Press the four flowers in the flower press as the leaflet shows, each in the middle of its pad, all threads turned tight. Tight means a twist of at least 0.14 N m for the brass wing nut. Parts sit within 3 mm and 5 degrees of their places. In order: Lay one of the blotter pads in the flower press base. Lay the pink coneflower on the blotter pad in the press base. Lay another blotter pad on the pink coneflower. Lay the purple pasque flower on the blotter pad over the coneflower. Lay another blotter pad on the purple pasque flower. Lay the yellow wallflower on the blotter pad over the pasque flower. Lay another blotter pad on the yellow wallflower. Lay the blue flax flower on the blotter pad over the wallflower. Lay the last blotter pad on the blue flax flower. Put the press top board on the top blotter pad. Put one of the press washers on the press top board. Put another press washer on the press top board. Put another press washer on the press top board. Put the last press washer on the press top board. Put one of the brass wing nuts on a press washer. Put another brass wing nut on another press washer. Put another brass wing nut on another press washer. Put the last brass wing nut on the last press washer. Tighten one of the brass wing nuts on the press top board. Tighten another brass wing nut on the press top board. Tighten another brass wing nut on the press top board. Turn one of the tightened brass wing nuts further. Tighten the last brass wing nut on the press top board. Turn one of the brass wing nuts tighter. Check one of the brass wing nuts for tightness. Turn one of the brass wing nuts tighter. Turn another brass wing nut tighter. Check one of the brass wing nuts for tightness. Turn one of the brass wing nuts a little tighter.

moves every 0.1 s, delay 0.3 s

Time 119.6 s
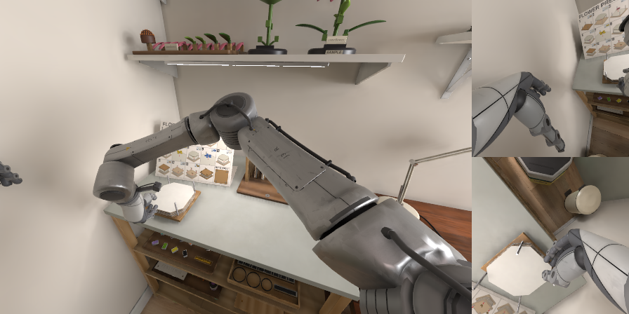C530 R425614357497550587483585451016t516534634i526566635m507567635r489544571e503532339 L373564312500600500545500411104t509510633i525388635m506387635r489387631e355522208 E473530

hold
R501499500
hold
hold
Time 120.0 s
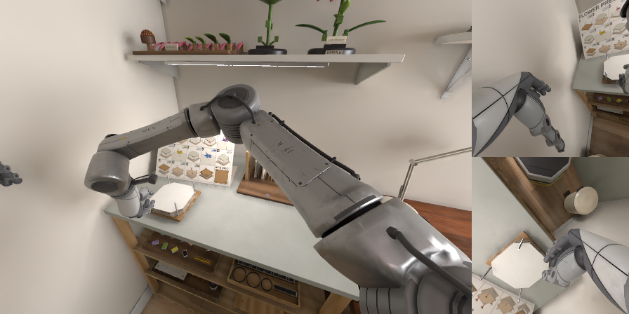C530 R425608356497550587483585451016t516534634i526566635m507567635r489544571e504528339 L373564312500600500545500411104t509510633i525388635m506387635r489387631e355522208 E473530

hold
R503494500499502502500
R505487501497504503500
R508477503494506504500
R511469504492508505500
R515460505490510507500
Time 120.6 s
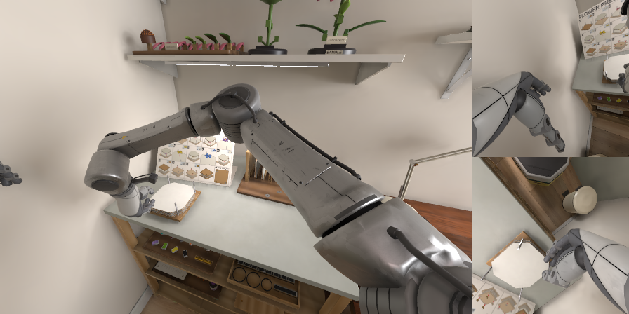C530 R425607357498550586481585450016t516534634i526566635m507567635r489544571e504528339 L373564312500600500545500411104t509510633i525388635m506387635r489387631e355522208 E473530

R518456505489512509500
R520455506488513509500e531487507
R522456507488513508500e530487505
R524459507488512508500
